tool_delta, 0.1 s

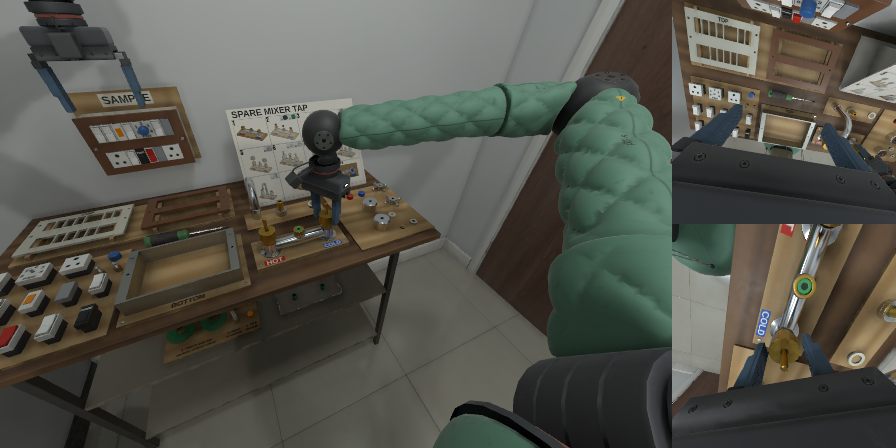R -24 374 503, 0 100 0, -82 0 58, 48. L -471 118 545, 0 100 0, 92 0 39, 110. Base. Head -23 38. Camera 1294, 0 62 78, 100 0 0

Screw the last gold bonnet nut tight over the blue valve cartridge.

R500500500500500442500 L500500500500500500500 B500500500
